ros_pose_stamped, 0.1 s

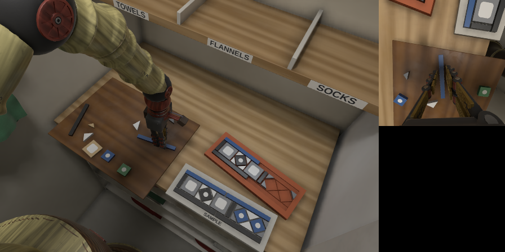R 563 17 48, 0 0 -100, -98 -18 0, 23. Base. Camera 193 -290 845, 49 27 -83, 52 -85 3
pose: {position: {x: 0.5633, y: 0.0169, z: 0.0481}, orientation: {x: 0.769, y: -0.639, z: -0.001, w: 0.000}}
gripper: {position: 0.0235}
base: {forward: 0.0000, left: 0.0000, turn_left: 0.000}

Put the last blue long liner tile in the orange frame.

pose: {position: {x: 0.5638, y: 0.0168, z: 0.0466}, orientation: {x: 0.769, y: -0.639, z: 0.000, w: 0.000}}
